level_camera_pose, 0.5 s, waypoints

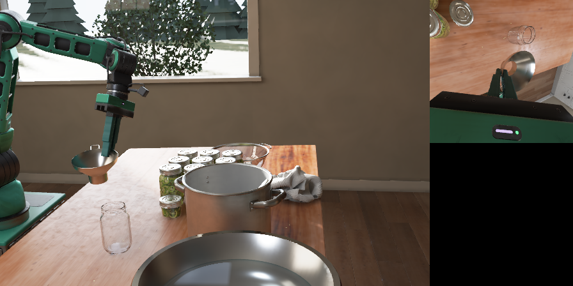R -336 401 1335, -19 92 -33, -42 -38 -82, 7. Camera 622, -1 28 96, 100 4 0
R416600584481592467458462418007

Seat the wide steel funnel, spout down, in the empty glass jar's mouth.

R426600559491593465479464409000
